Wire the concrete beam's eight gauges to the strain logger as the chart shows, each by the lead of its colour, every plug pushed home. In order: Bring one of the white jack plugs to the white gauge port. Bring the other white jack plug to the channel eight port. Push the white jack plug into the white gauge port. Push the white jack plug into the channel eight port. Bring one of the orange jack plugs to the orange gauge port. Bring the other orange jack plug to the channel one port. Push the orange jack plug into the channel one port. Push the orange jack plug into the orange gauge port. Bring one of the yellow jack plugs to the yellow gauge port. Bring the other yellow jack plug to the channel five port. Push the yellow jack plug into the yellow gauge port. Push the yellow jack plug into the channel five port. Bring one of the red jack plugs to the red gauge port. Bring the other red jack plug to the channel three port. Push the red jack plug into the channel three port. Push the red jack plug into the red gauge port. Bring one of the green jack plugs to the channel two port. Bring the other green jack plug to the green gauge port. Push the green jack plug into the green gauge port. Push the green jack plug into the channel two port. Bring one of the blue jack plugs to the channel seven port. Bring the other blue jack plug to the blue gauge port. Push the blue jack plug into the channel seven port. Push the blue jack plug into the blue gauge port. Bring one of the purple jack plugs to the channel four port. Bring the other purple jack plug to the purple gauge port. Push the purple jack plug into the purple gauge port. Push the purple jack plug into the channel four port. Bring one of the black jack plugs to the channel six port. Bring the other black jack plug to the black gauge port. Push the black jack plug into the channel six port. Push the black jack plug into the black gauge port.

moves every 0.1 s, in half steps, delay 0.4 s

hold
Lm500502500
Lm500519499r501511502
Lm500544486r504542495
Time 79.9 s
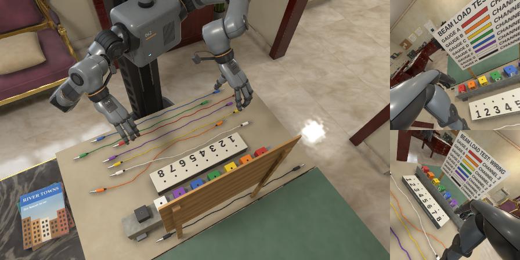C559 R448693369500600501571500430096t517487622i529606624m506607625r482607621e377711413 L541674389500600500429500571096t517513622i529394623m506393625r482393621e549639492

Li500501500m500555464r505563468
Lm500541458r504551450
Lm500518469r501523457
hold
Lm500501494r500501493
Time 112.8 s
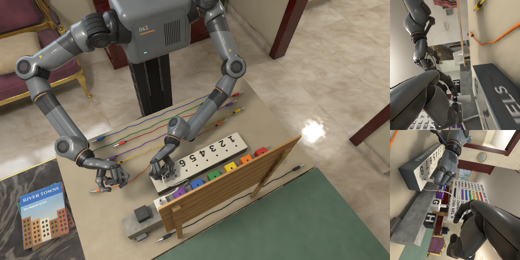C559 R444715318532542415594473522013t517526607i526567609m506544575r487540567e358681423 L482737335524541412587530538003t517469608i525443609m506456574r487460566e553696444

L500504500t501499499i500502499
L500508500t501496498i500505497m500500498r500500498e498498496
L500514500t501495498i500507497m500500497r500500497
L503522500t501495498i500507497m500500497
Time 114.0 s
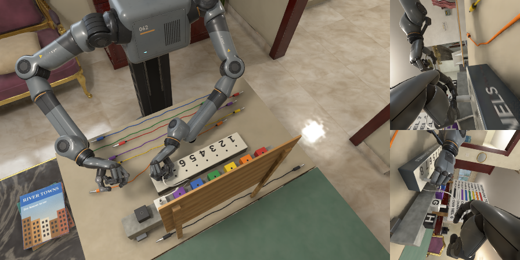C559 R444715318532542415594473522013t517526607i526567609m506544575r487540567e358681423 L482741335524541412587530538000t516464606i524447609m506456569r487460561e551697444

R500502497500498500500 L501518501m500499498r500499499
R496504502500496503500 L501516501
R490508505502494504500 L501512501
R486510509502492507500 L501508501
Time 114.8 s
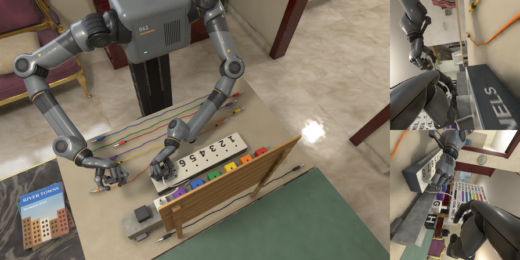C559 R442716319534543416594475525013t517526607i526567609m506544575r487540567e357679423 L482741335524542412587530539000t516464606i524447609m506455564r487458557e551697444

R485518511507482519500 L500492518500502500500t500510501i501487500m500501508r500502507
R485516511506482521500 L499486531503506500500t500506500i501493501r500501505
R488518511506482521500 L501482544505510497500t500502500m500499503
R489518509506484521500 L506482551508516497500e552468514
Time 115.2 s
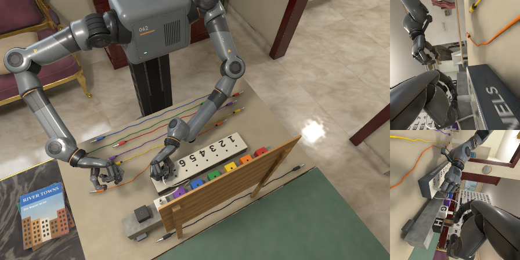C559 R438721323539550423591487538013t517526607i526567609m506544575r487540567e355667420 L482740336524542413587530539004t517469608i525441608m506456569r487459562e553697445

R489516509506484521500 L512482553511522494500
R486516509506484521500 L516484546514526494500
R488516508508486521500 L518488537517528493500
R488516508510486522500 L520492531518530492500
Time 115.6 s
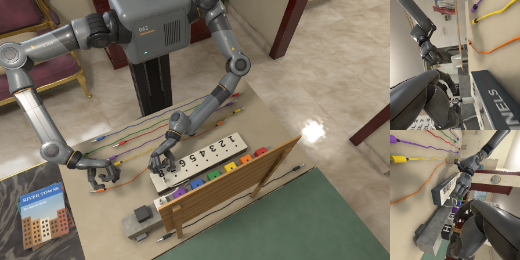C559 R435725325541559430587499550013t517526607i526567609m506544575r487540567e357657414 L482737345518545413591527533013t517474608i526433609m506456575r487460567e561694448

R489516506509486524500 L522494530518532489500
R489516506507486522500 L523494531518530489500
R491516508508486521500 L524494530518530489500
R491516508510488522500 L526496531519530488500
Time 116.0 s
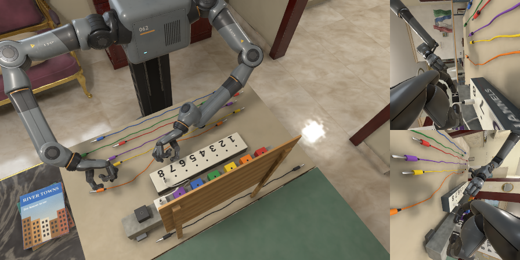C559 R432729328538569439579510560013t517526607i526567609m506544575r487540567e360653409 L485734354503554416597519516013t517474608i526433609m506456575r487460567e572684451

R492516506509488524500 L527496530519528488500
R493516505509488524500 L527498530519528485500
R495516506510488522500 L529498531519528485500
R495516506510488522500 L529498531519528485500
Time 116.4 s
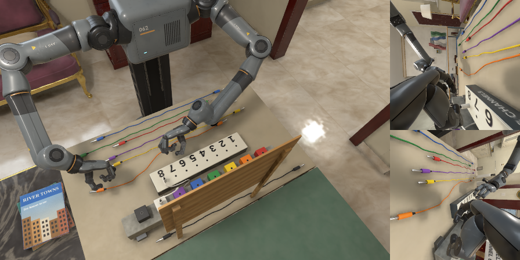C559 R430733329533577445571518568013t517526607i526567609m506544575r487540567e362653407 L489733360492564423599510498013t517474608i526433609m506456575r487460567e576678453

R495516506511488523500 L530500532520526483500
R493514505511488523500 L532500534519524482500
R493516505510488522500 L533502532520524480500
R496516504511490521500 L535504533521524479500
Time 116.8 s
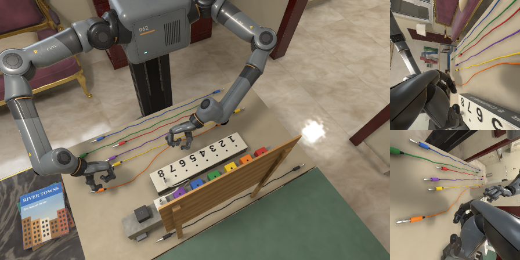C559 R429737331524585454560524576013t517526607i526567609m506544575r487540567e364655402 L495733368484574435597501477013t517474608i526433609m506456575r487460567e580669453

R497514503513490522500 L535504536521522479500
R496516504511488523500 L536504537520520478500
R498516506511488523500 L539506537521520476500
R499516504513490522500 L541506539524518476500
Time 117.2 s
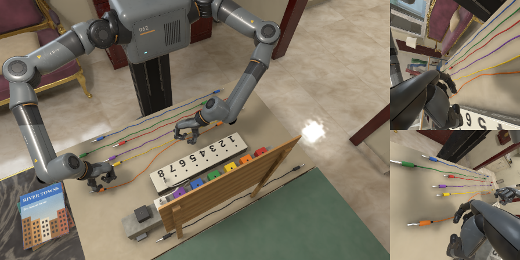C559 R427741332511592463547528584013t517526607i526567609m506544575r487540567e370659396 L503734377485586451590492457013t517474608i526433609m506456575r487460567e580659451

R500516503511490521500 L539508537524514476500
R497516503511490521500 L539512540524512476500
R497516503513488522500 L541514541525510474500
R500516503513488522500 L542516540527506476500
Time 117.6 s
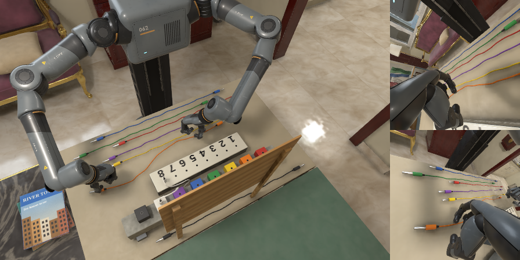C559 R426744333498596472534527590013t517526607i526567609m506544575r487540567e376663390 L511735386494594467580485442013t517474608i526433609m506456575r487460567e579652448

R500518503513490522500 L542520540528504474500
R500518503513490522500 L542524540528500477500
R500518503513488522500 L541528539530498478500
R501520501513488522500 L538534536529494480500
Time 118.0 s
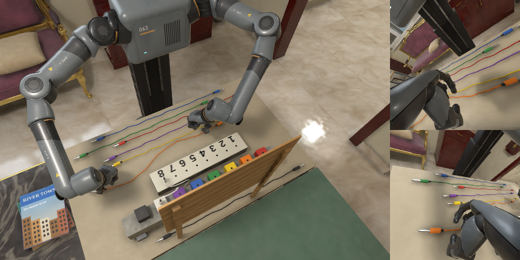C559 R425748334485597480522523595013t517526607i526567609m506544575r487540567e384667385 L520738396509598485573483434013t517474608i526433609m506456575r487460567e576648445

R501522501513490522500 L536540532527492481500
R501520501512492519500 L531544528526492486500
R501518501511492515500 L525544523523492489500
R500516503508494512500 L518538516515492492500
